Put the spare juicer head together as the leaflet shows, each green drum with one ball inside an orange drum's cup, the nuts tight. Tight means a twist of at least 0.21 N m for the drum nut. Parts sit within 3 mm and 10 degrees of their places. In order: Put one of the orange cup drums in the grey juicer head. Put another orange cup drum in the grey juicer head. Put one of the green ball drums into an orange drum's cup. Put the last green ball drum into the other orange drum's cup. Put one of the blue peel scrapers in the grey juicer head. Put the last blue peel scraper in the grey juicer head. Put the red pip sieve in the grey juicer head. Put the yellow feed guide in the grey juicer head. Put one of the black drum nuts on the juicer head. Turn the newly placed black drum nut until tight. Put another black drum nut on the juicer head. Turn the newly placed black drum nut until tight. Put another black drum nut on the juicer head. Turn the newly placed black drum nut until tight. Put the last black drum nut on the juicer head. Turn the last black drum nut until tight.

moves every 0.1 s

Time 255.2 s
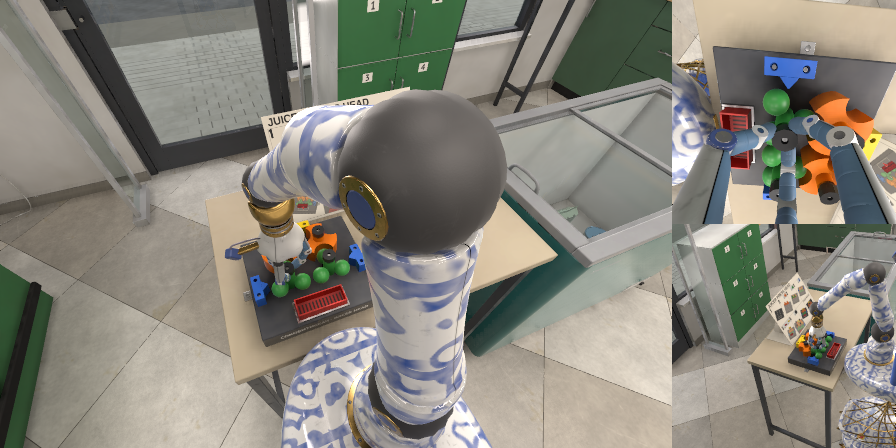C551 R473645336500600499510501599022t500482645i520503646m488514645e512531286 E479551

R500498500500512500500i460491472m527473474
R500498500501510500500
R500498500501507500500i459493472m526471474
R500498501500504500500i459494473m525470474
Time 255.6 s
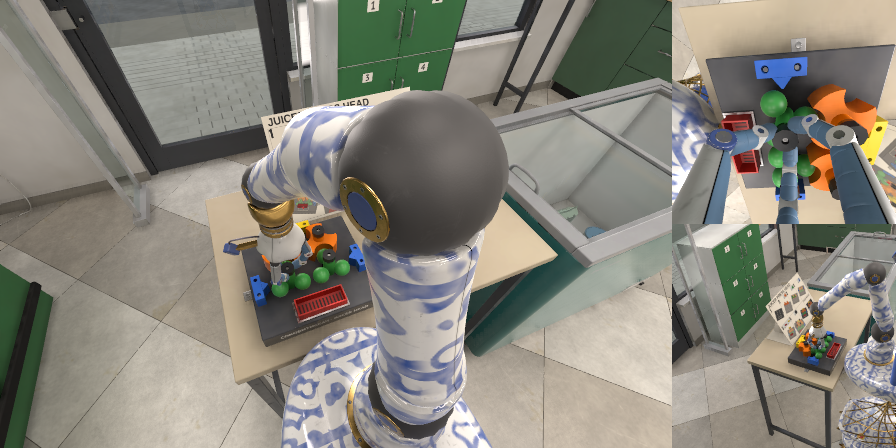C551 R473645336500600500523500597022t500483645i520502645m489515645e512531286 E479551

Ri459495473m525468474
hold
Rt501525485i458497473m525467473
Rt501520489i465495479m523474479
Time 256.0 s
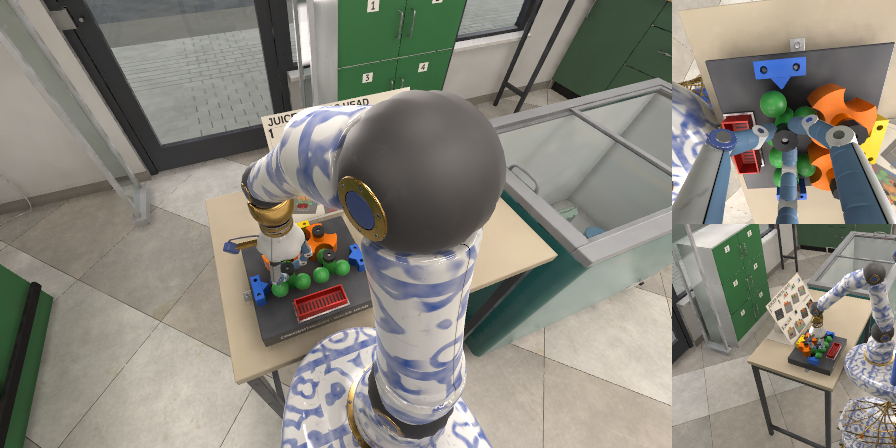C551 R473645336500600500524500597022t500482645i519503645m488515645e512531286 E479551

Rt500507497i489497495m508491495
R501497500t500499500i501500500m500501500
Rt500499500m499501500
R500497500500501500500t500499500i501501500m498501500
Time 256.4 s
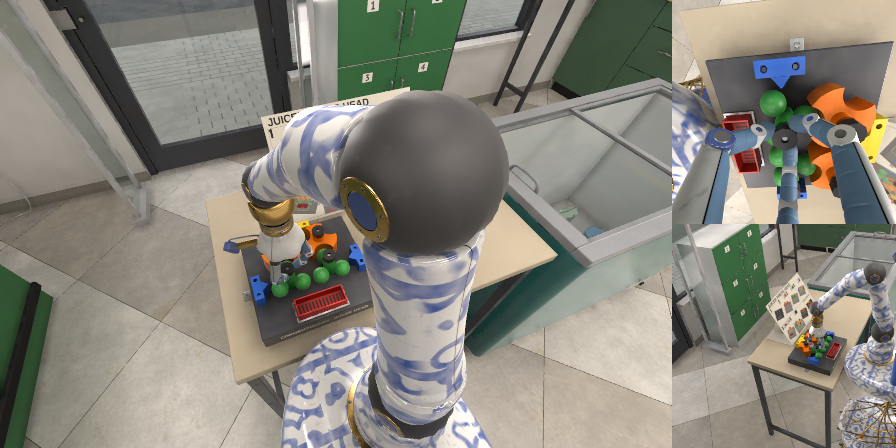C551 R473645336500600500525500597025t500480646i522502646m488516645e512531286 E479551

R500497500t500499500i500502500
R500496500t500495500i504506500m493502500
R501491500500499500500t500491500i505508500m491500501
R502485499500497500500t500496500i501507500m494498501
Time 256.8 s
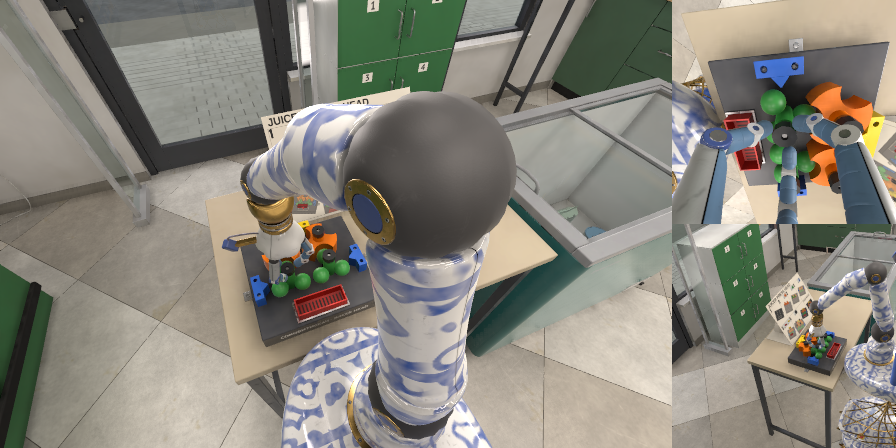C551 R473643336500600500525500597032t500477646i524506646m484517645e513531285 E479551

R505482496500491500500t500493501i503507501m492499501
R509481493500483500500t500490501i506508501m489502501
R515480489500473500500t500484500i512510500m485506500
R520480486500463500500t500482500i515510500m483508500
